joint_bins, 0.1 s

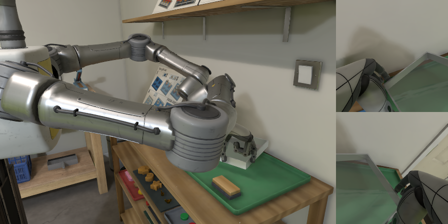R joints 66 48 -61 97 -139 91 -91, 678 -182 74, 4 1 -100, 86 -51 3, 49, tips 11 7 134, 15 97 135, 7 47 72, -11 44 65. L joints 92 35 -96 81 -123 55 -76, 727 9 77, 10 -24 -97, -96 -29 -2, 48, tips 11 -7 134, 16 -96 135, 7 -47 72, -11 -45 64. Torso joints 733. Base. Camera 252 -810 480, 28 91 -31, 95 -30 -4

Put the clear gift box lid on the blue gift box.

130 126 126 126 129 122 119 83 128 126 128 128 130 128 128 128 127 128 128 127 129 133 127 139 125 138 143 114 128 128 128 128 128 128 128 128 129 128 128 128 128 128 128 128
